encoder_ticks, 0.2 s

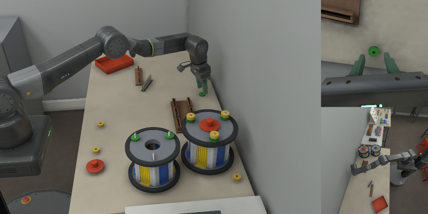R joints -28 86 10 -2 74 11, 818 317 35, 16 5 -99, -30 95 0, 46. Torso joints 445. Base. Camera 545 -994 903, 5 81 -59, 100 -7 -2
1733,3029,2161,2027,2891,2168,46,445,0,0,2048

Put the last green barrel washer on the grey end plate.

1733,3028,2165,2028,2887,2168,46,445,0,0,2048
